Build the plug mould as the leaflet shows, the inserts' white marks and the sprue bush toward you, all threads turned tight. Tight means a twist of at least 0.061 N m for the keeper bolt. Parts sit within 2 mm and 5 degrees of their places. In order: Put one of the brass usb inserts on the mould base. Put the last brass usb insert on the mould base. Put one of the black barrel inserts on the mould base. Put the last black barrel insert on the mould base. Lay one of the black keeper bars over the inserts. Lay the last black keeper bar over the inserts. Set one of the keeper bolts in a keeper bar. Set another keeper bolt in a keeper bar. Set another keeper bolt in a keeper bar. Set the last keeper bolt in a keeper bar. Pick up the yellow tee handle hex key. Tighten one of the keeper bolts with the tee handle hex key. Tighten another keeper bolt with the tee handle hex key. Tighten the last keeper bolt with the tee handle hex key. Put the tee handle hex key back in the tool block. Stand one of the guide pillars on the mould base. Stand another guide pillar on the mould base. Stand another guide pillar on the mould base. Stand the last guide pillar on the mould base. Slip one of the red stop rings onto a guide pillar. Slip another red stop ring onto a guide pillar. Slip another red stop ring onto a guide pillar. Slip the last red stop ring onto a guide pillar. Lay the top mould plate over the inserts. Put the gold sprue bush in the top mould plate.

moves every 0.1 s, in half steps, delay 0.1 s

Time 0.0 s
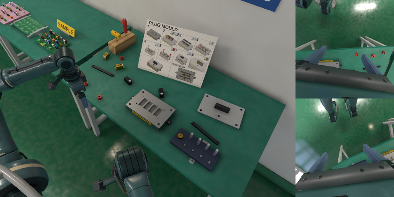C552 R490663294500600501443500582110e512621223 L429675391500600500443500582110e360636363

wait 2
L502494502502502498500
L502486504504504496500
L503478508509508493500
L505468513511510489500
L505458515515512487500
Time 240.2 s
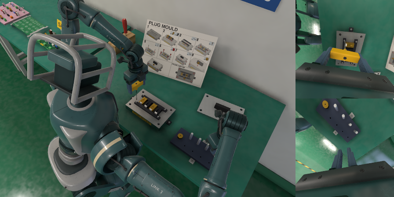C552 R568690337500600500593500536016e534660275 L488694420500600499571501570075e426604447

hold
L500500500
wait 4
L498502500498500500500
L496506500
L496510500
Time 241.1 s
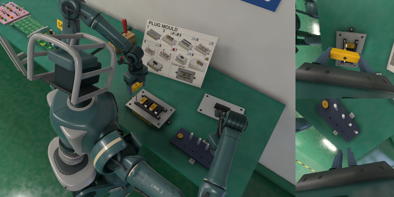C552 R568690337500600500593500536016e534660275 L488695420501600498572501570075e426604447

L498510500
L500508500
L500508500
hold
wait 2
L498508500498544498500
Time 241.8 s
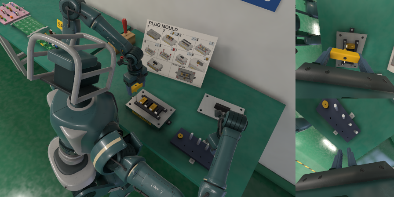C552 R568690337500600500593500536016e534660275 L488696420501600498572501570075e427604447

L496508498498590498500e515538570
L496508498498606500500e523548579
L496506498498606500500
L496506500498606500500
L496506500498606500500
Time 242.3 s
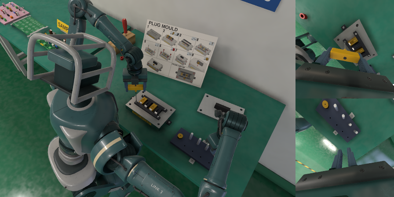C552 R568690337500600500593500536016e534660275 L487696420499600498599500485075e431614463

L498506500498608500500
L498506500498608500500
L498504502498606500500e515538532
L498504502498606500500
L500504502498608500500
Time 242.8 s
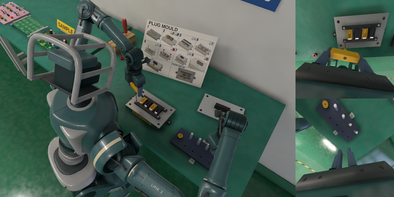C552 R568690337500600500593500536016e534660275 L486696421497600499540501408075e435624472

L500504502498608500500e514536525
L500504502498606500500
L502504502498606500500
L502504502498606500500e512532519
L504504502498608500500
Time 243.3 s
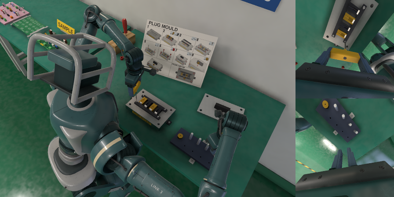C552 R568690337500600500593500536016e534660275 L486696422497600502443500418075e439633477

L504502502498606500500
L504502500498606500500e511532513
L504502500500606498500
L504502500500606498500
L506502501500606500500e507524509
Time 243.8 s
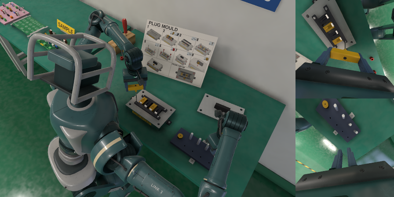C552 R568690337500600500593500536016e534660275 L487696422500600503400500504075e442641481

L504502498500606500500e506514505
L504502496500606498500
L504502496500606498500e509526507
L504502496500606500500
L502502496502604498500
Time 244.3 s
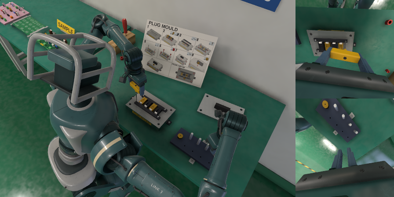C552 R568690337500600500593500536016e534660275 L488697422502600501451500587075e445647482

L500502496500604498500e508526505
L500500496500596498500
L500492498500560500500
L500482498500514500500
L500486502500458500500
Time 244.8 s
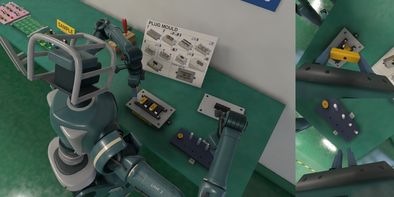C552 R568690337500600500593500536016e534660275 L488695421502600499514501599075e446651483

L500496504500416502500e490472495
L500500504498398502500
L500500504498394500500
L498500504498396502500e487470493
L496500502498396502500
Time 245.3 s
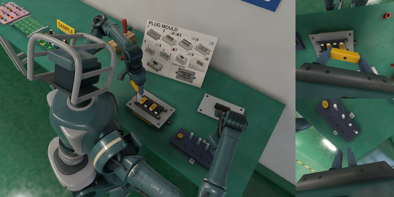C552 R568690337500600500593500536016e534660275 L488694422501600501430500571075e443644482

L496500502500396500500
L496500502500396500500
L496500502498394502500
L496500500498394502500
L496500500500396502500
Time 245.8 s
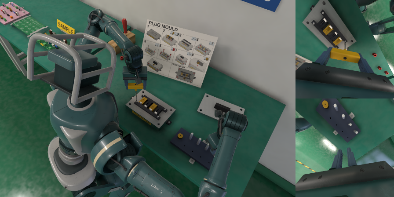C552 R568690337500600500593500536016e534660275 L487694422499600502402499479075e441637480

L496500498500396500500
L496500498498396500500
L496500498498394500500e483468484
L498500496500394502500
L498500496500396502500
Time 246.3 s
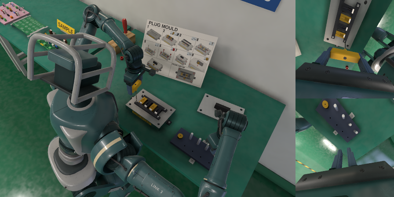C552 R568690337500600500593500536016e534660275 L486694421497600500466499406075e437629476

L500500496500396500500e484468480
L500500496500396500500
L500500496500394500500
L500500498498396500500e482466474
L502500498498394502500
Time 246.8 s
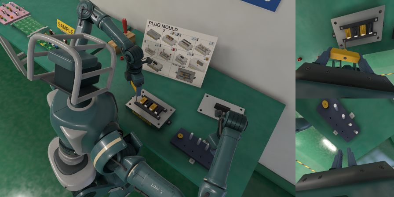C552 R568690337500600500593500536016e534660275 L486694421498600497561499421075e433621470

L502500498500396502500
L504500498500396500500
L504500498500394500500e482462456
L504500500500396502500e489474469
L504500500500396500500
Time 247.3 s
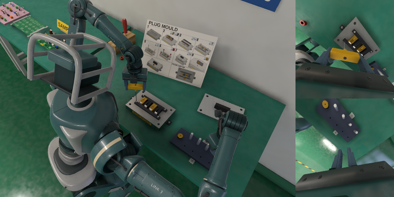C552 R568690337500600500593500536016e534660275 L487694420500600497600500510075e429612460

L504500502500394500500
L502500502500402500500
L502500500500440500500
hold
L500500502500498500500
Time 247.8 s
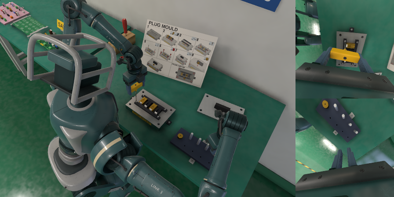C552 R568690337500600500593500536016e534660275 L488695420502600498572500570075e426606451

hold
hold
L500498498498500500500
L500500498
L500506500
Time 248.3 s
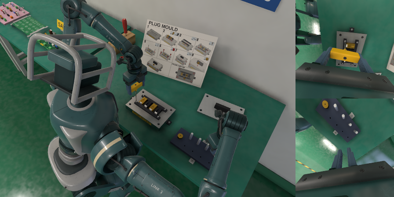C552 R568690337500600500593500536016e534660275 L488695420502600497571501570075e426606452

L500512500
hold
L500504500
hold
L500502500500500502500
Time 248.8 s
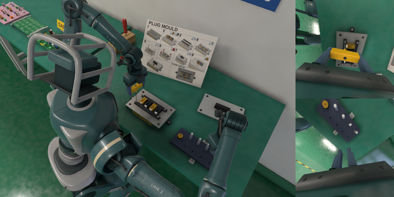C552 R568690337500600500593500536016e534660275 L488696420502600497572500570075e427606452

L500500500
hold
hold
L498502500
L498504500
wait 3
L498504498500544500500
L496506498500590500500
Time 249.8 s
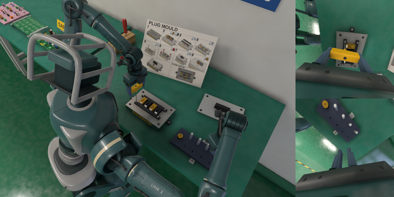C552 R568690337500600500593500536016e534660275 L488697420502600497574500567075e428607453

L496506498498606500500
L496506500498606500500
L496506500498606500500
L496506500498606500500
L496506500498606500500
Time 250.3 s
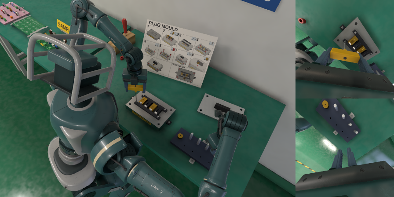C552 R568690337500600500593500536016e534660275 L486697420499600497597500474075e432618467

L496506502498606500500
L498504502498608500500
L498504502498606500500e514534525
L498504502498606500500
L500504502498606498500
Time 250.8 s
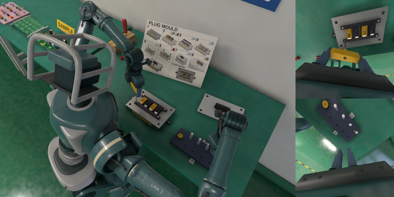C552 R568690337500600500593500536016e534660275 L486697421496600499530500405075e437627474

L500504502498608500500
L502504502498606500500e512532519
L502504502498606500500
L504502502498608500500
L504502500498606500500e511532515
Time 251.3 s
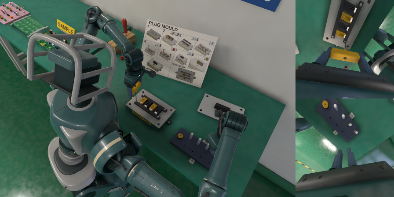C552 R568690337500600500593500536016e534660275 L486697422497600502435500424075e441636479

L504502500498606498500
L504502498498608498500
L506502499498606500500e509530513
L506502497498606500500
L504502496498606500500
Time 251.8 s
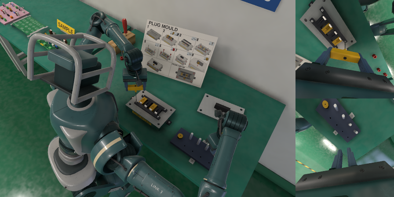C552 R568690337500600500593500536016e534660275 L487697423499600503401499514075e444644481

L505502494498608498500e507530511
L505502494496608498500
L505500494498606500500
L503500492498606500500e507528507
L503500492498608498500e505526507
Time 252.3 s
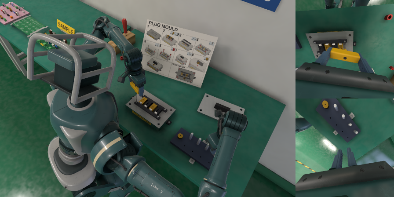C552 R568690337500600500593500536016e534660275 L488697422501600502459499591075e446651483

L501498494498600498500e506524505
L501490494496562500500
L500482496496514500500
L500482498498458500500
L500494504498414500500
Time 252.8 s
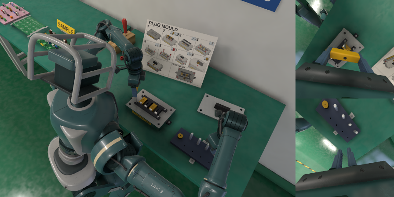C552 R568690337500600500593500536016e534660275 L488695421502600499510501600075e447653483

L499500506498398502500e486472497
L500500504498396502500
L498500502500394502500
L498500502500394502500e488470495
L496500504500396502500
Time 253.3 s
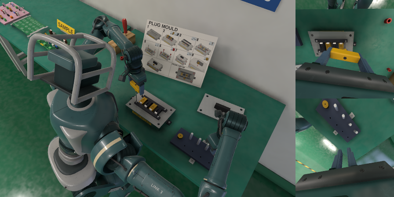C552 R568690337500600500593500536016e534660275 L487695422501600501423500564075e444645482

L496500502498396502500
L496500500498394502500e487470491
L496500500500394500500
L496500500500396500500
L496500498500396502500e487470489
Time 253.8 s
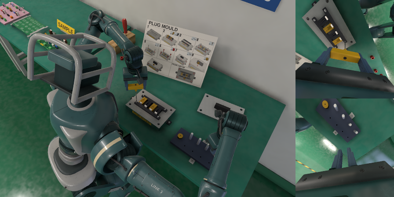C552 R568690337500600500593500536016e534660275 L486695422499600502405499469075e441637480

L496500498498394502500
L496500496500394502500
L498500498500396502500e487468485
L500500496500394500500
L498500496500394500500
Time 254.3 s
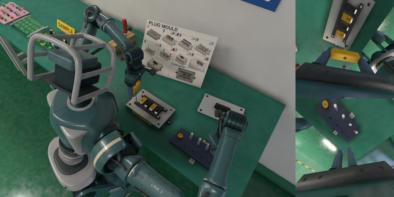C552 R568690337500600500593500536016e534660275 L486695421496600499475499403075e437629475

L498500496500394502500e484468478
L502500496500396502500
L502500496500396500500
L502500496500396500500e483464472
L502500498500396500500
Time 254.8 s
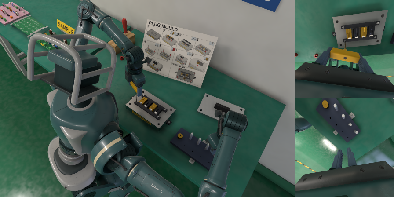C552 R568690337500600500593500536016e534660275 L486695420498600497569500428075e433620469

L504500498500394500500
L504500498498394502500
L504500500500396502500e484462456
L504500502500396500500
L504500502500396500500
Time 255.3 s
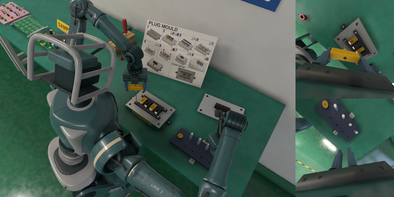C552 R568690337500600500593500536016e534660275 L487695420500600496598501521075e428610458

L504500502500404500500
L502500502500440500500
L500500500500480500500
hold
hold
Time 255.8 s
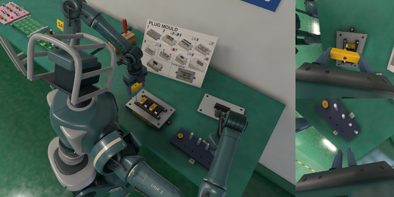C552 R568690337500600500593500536016e534660275 L488695420502600497571501570075e427606450

L500500500500500500500
hold
L500506500
L500510500
L500508500
L500506500
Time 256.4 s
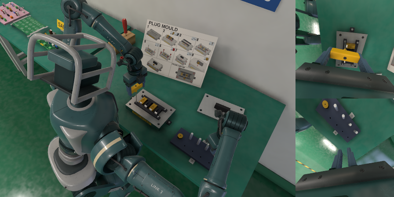C552 R568690337500600500593500536016e534660275 L488697420502600497571500570075e427606450

hold
hold
L498504498500544500500
L496504498500590500500
L496504498500604500500
L496504500500606500500
